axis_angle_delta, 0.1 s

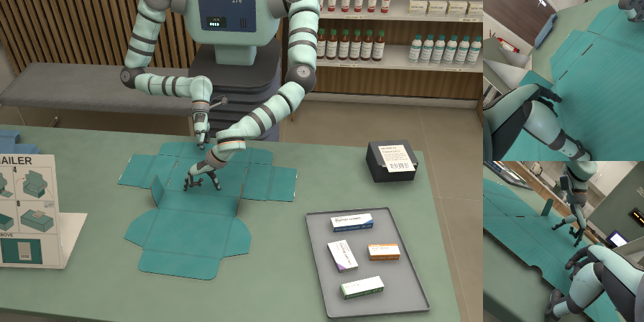R 358 -40 8, 26 13 -96, 96 0 27, 25, tips 13 13 90, 13 65 91, 6 37 62. L 549 -8 11, 9 1 -100, -17 99 -1, 62, tips 12 12 103, 13 -88 104, 5 -37 62. Base. Camera 1462 311 967, -73 -15 -67, -17 98 -4

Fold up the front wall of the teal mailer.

right position: 0.3 0.0 -0.6; rotation: 0.47 0.88 -0.03 0.3; gripper: 2.5; thumb: 0.0 0.0 0.0; index: 0.0 0.0 0.1; middle: 0.0 0.0 0.0
left position: -0.1 0.2 -1.3; rotation: 0.75 0.63 -0.18 0.5; gripper: 4.6; thumb: 0.3 -1.3 0.3; index: 0.3 1.4 0.4; middle: 0.0 0.0 0.0
base: 0.0 0.0 0.0
